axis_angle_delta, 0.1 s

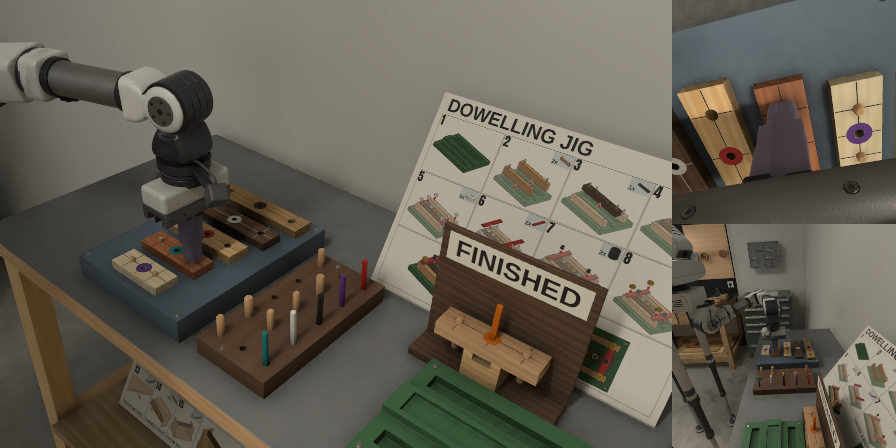R 579 -124 40, 1 0 -100, -99 11 -1, 0. Base. Camera 44 -669 571, 73 43 -54, 53 -84 5

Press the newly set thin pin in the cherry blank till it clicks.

position: 0.0 0.0 -0.3; rotation: 0.21 0.98 -0.03 0.9
base: 0.0 0.0 0.0
